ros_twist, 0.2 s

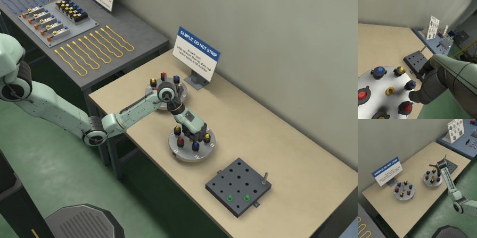R 629 -298 1029, -1 0 -100, 35 -94 -1, 28, tips 20 23 149, 19 89 150, 8 52 89, -13 49 80. Base. Camera -74 -1051 2328, 42 51 -75, 77 -64 0

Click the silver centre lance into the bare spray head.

twist: {linear: {x: 0.002, y: -0.080, z: -0.096}, angular: {x: -0.02, y: 0.00, z: 0.43}}
gripper: {position: 0.028}
thumb: {thumb_x: 0.000, thumb_y: 0.000, thumb_z: 0.000}
index: {index_x: 0.000, index_y: 0.000, index_z: 0.000}
middle: {middle_x: 0.000, middle_y: 0.000, middle_z: 0.000}
ring: {ring_x: 0.000, ring_y: 0.000, ring_z: 0.000}
cmd_vel: {linear: {x: 0.000, y: 0.000}, angular: {z: 0.00}}
